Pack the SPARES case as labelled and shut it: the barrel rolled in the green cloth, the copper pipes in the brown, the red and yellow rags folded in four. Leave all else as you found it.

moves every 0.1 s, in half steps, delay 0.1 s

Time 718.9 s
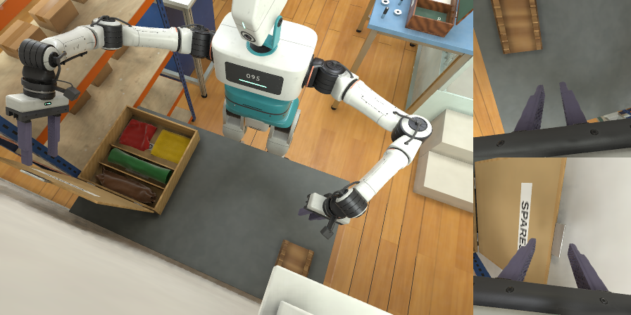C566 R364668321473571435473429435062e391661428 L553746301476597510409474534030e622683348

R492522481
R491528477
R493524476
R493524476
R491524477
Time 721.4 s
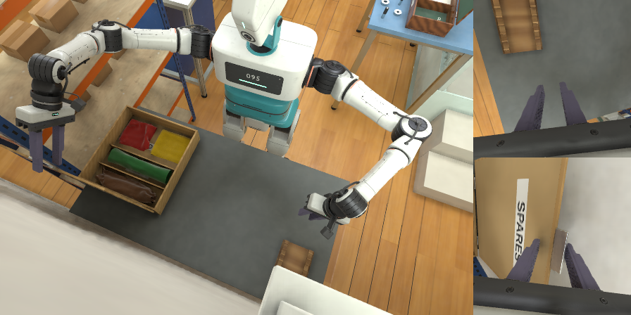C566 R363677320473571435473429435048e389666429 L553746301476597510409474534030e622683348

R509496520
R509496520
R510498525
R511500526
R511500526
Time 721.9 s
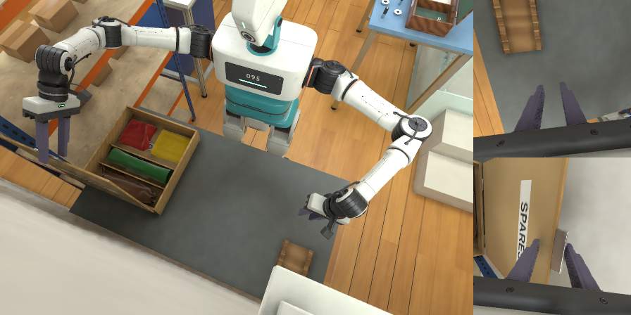C566 R366677326473571435473429435048e387667435 L553746301476597510409474534030e622683348

R510500527
R511502529e496500525
R512502528
R511502526
R509502523
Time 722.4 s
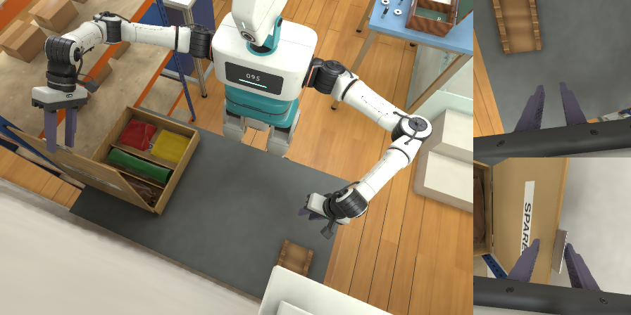C566 R369677334473571434473429435048e385669442 L553746301476597510409474534030e622683348

R506500515
R502500506
hold
hold
hold
R505502507
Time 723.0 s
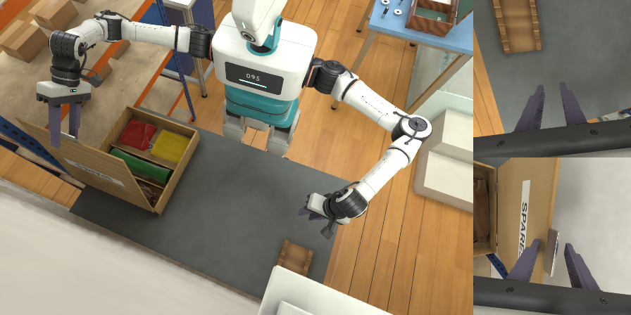C566 R370677337473571435473429435048e385670445 L553746301476597510409474534030e622683348

R509502516
R511502526
R512504531
R513506535
R515506538
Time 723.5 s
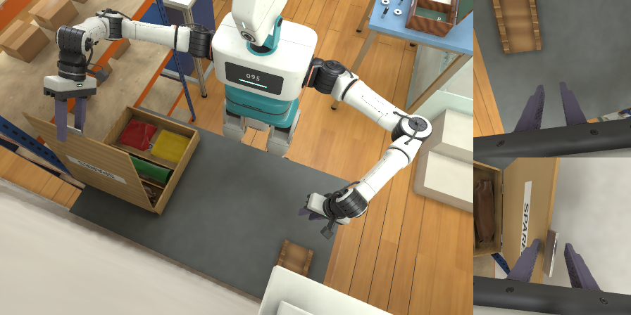C566 R373678343473571435473429435048e384672449 L553746301476597510409474534030e622683348

R516508540
R516510540
R515510538
R515512538
R516512540
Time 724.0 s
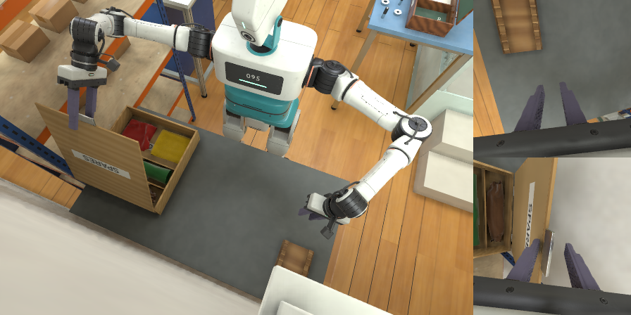C566 R378680354473571435473429435048e384677457 L553746301476597510409474534030e622683348

R516514540
R515516538
R515516538
R517516537
R515516536
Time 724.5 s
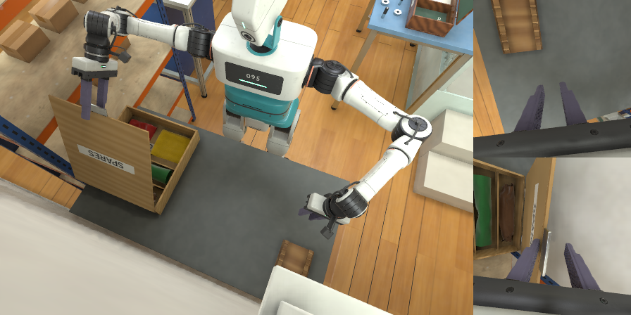C566 R382685365473571434473429435048e384683466 L553746301476597510409474534030e622683348

R512516531
R509514523
R507510517
R505506511
hold
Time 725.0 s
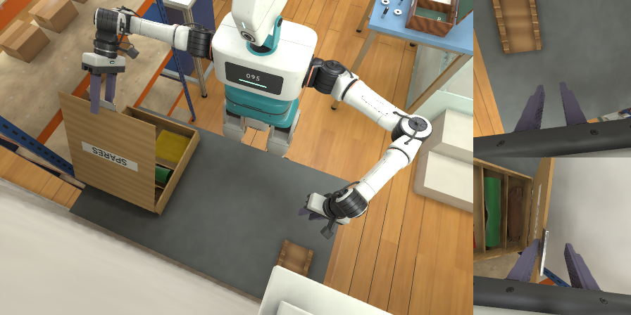C566 R385688372473571435473429435048e385687472 L553746301476597510409474534030e622683348

hold
R500500500
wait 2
R499500498
R499500496 B498500500
R497500492 B497500499
R497500492 B496500499
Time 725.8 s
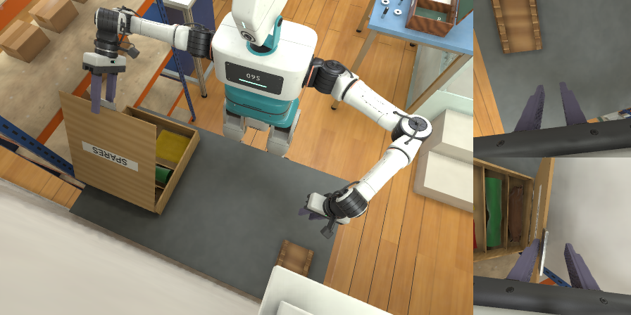C566 R385689372473571435473429435048e385688472 L553746302476597510409474534030e622683348

R496498491 L497500500 B495500499
R495498486 B494500499
R496500483 B493500498
R497500482 B492500498
R496500481 B491500498
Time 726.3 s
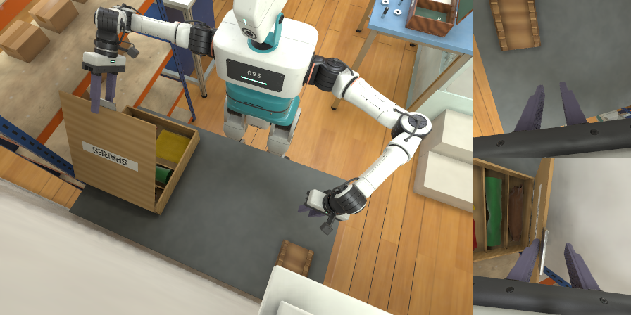C566 R385688373473571435472429435048e386686474 L553746304476597510410474534030e622683350

R494500477500498500500 B491500498
R494500475 L499500498 B490500498
R493500473 B489500497
R493500473 B487500497
R493500473 L498500501 B487500497
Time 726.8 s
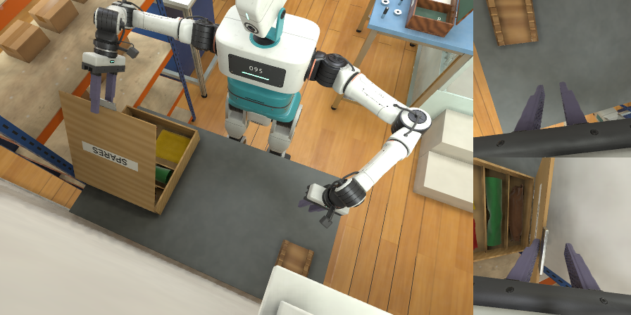C566 R385689373473571435472430434048e387684476 L553746309477597510410474535030e623683354

R494498470498498501500e500484486 B486500497
R493498466 B486500497
R493498466 B485500497
R493500466 B485500496
R492500464 B484500496
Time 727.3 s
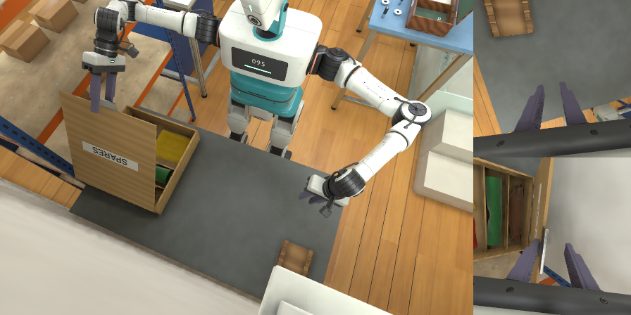C566 R385688373473571435472430435048e390680479 L555746316477597511410474536030e625683360

R492500464500498500500 L499500498 B484500496
R492500461 B483500496
R492498461 L500500500 B483500496
R492500461498498501500 B483500497
R492498461 B483500497
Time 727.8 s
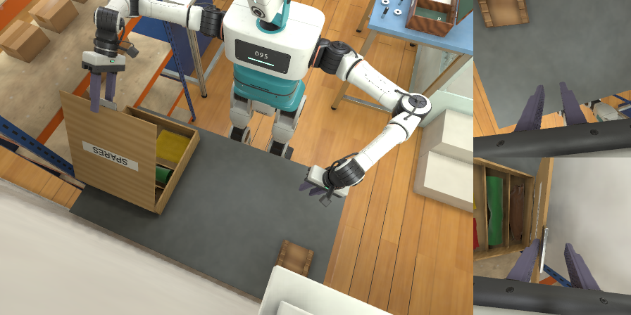C566 R384688373472571435472430435048e393676482 L556746324477597511411474538030e626683367

R492500461 B483500496
R492498461 B483500496
R491500463500498500500 B484500496
R491500463 B484500496
R491500463e505482477 B484500496
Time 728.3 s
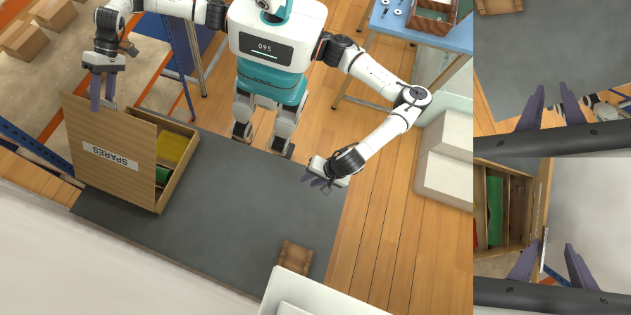C566 R384688374473571435472430434048e397673484 L557746332477597511411474539030e629683374

R492500464498498501500e504488475 B484500496
R493496463e505492472 B484500497
R493500463 B485500497
R495500465 L502500499 B485500497
R494500467500498500500 B486501497
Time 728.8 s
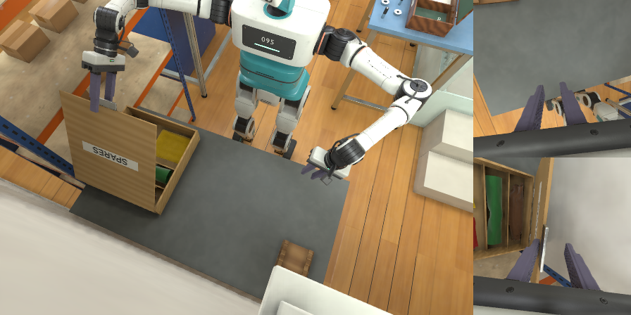C566 R384688374472571435472429435048e402670486 L559746340477597512412474540030e631683381

R495500469 B487501497
R495498469 B488500497
R493498473 B488500497
R493500476 L498500501 B489500497
R494500477498498501500 B490500498
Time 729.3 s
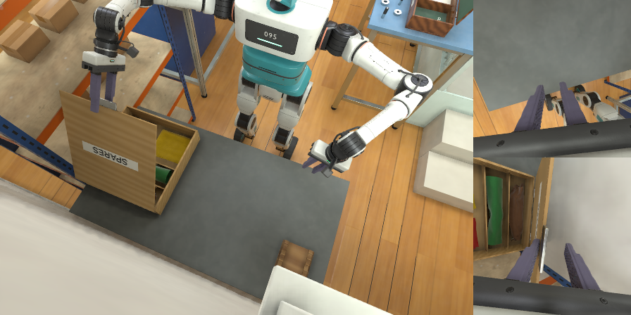C566 R384689374472571435472430435048e407669487 L561746346477597512412474541030e633683386

R497498478 L500500500 B491500498
R498500480 B492500498
R499500481 B493500498
R498500484 L503500500 B494500499
R498500487 B495500499
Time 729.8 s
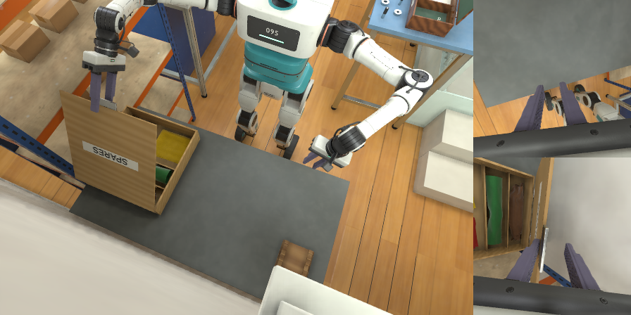C566 R384688374472571435473429435048e410668487 L562746350477597512413474542030e634683390

R499500488 B496500499
R500500490500498500500 B497500499
R500500493
R501500494 L503500500 B499500500
hold
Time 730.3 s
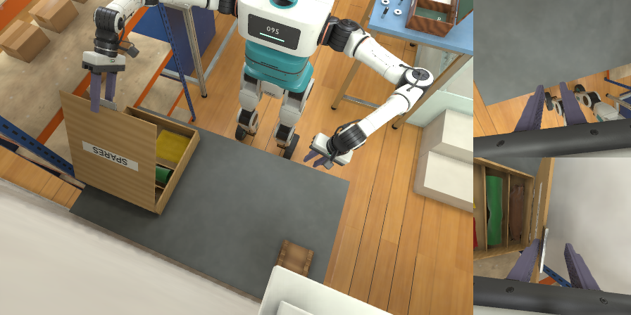C566 R384688373473571435473429434048e412668487 L562746352477597512413474542030e635683391

hold
hold
R503504505
R509508513
R511512519
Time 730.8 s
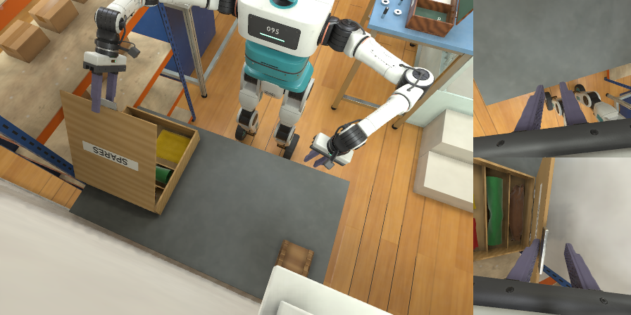C566 R385689374472571435473429434048e412668487 L563746352477597512413474542030e635683392

R510516525
R512520531
R514526534
R515528536
R514530537
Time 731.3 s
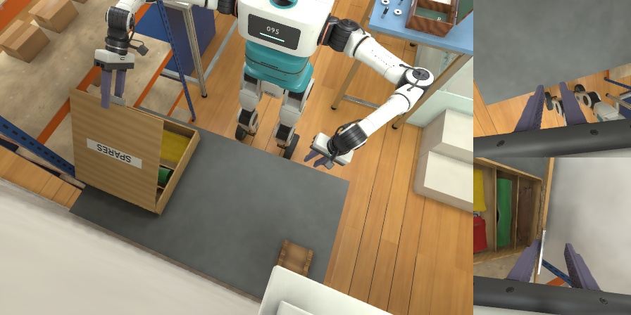C566 R389695382472571435473429435048e409671496 L563746352477597512413474542030e635683392

R514534537
R514534537
R515536536
R515538536
R514540534
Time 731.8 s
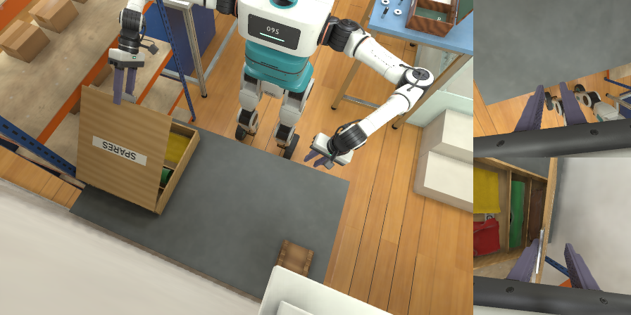C566 R393704392472570435473429435048e407677507 L563746352477597512413474542030e635683392

R513540532
R513540532
R512542531
R512544531
R512544531502500499500
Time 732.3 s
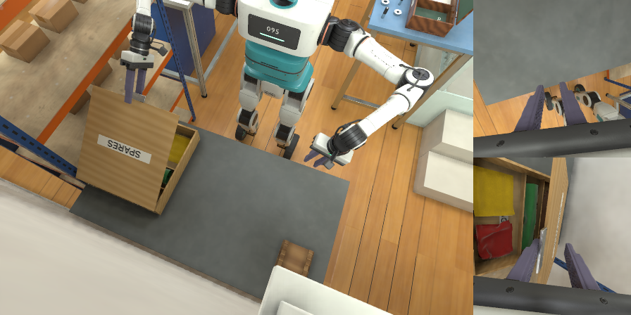C566 R397716401472571435473429435048e406683517 L563746352477597512413474542030e635683392

R514544530
R512548528502500499500
R511548526
R511548526503500498500
R510548525
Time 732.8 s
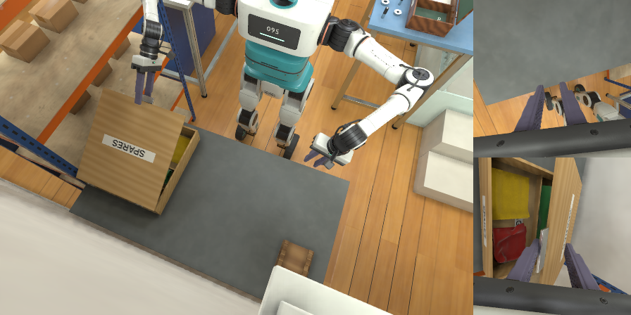C566 R400729409473571435473430434048e407688525 L563746352477597512413474542030e635683392

R509550523
R508550521
R508550519502500499500
R508552519
R507554517
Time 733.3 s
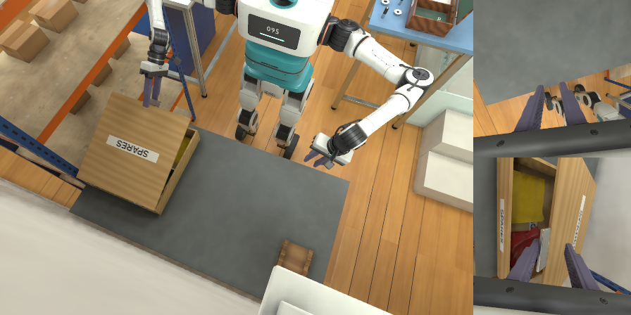C566 R402743415473572437472431433048e409691531 L563746352477597512413474542030e635683392

R506552515502500499500
R505554514
R505562511502500499500
R505566511
R503550508502500499500
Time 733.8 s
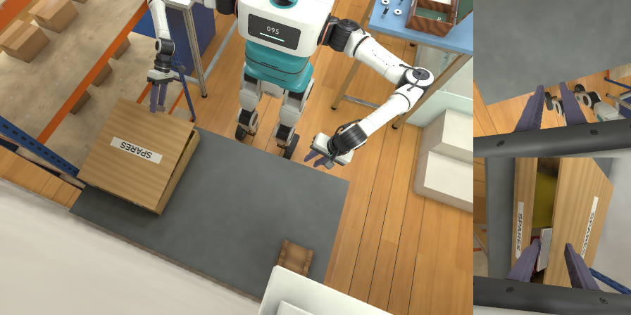C566 R404759418474573437472432432049e410693533 L563746352477597512413474542030e635683392

R502532503
R501512502
R500502500
hold
hold
R500506500
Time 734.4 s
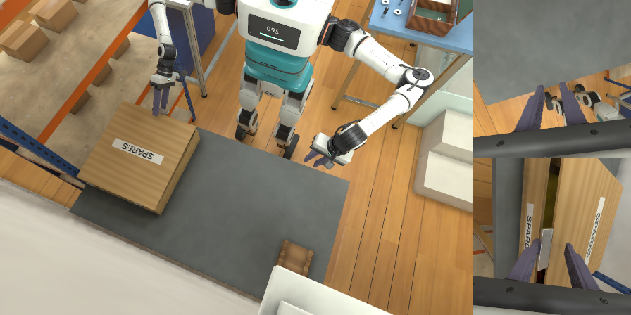C566 R404766419474574438471433432048e409694532 L563746352477597512413474542030e635683392

R501516502503498500500
R501518502
R500516500500500500500
R500514500
R500512500
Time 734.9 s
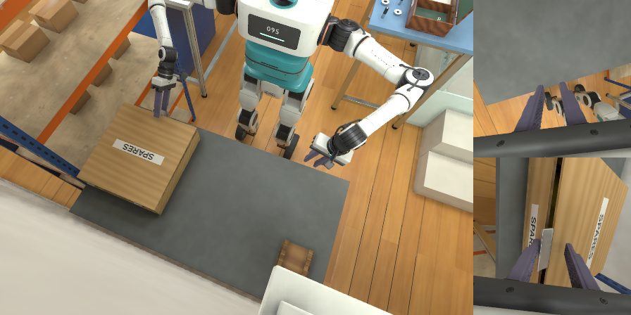C566 R405770420474574438472433431049e409694531 L563746352477597512413474542030e635683392

R500510500
R500510500
R500508500
R500508500
R500508500e497496495
